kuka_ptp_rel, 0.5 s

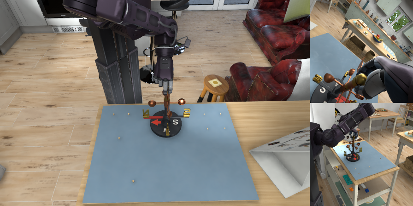R joints 134 41 -140 129 76 -82 133, 439 -222 234, 0 0 -100, 60 -80 1, 17, tips 9 24 104, 20 54 105, 5 54 105, -9 36 47, -18 35 43. Torso joints 766. Base. Camera 732 -639 721, -43 51 -74, 77 64 -1

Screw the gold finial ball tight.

PTP_REL {A1 3.24, A2 -2.51, A3 -3.88, A4 0.06, A5 1.43, A6 3.69, A7 0.48}
GRIP(23.0)
SET_thumb({thumb_x -16.2, thumb_y -30.5, thumb_z 11.1})
SET_index({index_x 2.8, index_y 17.3, index_z 5.1})
SET_middle({middle_x 1.1, middle_y 18.1, middle_z 6.1})
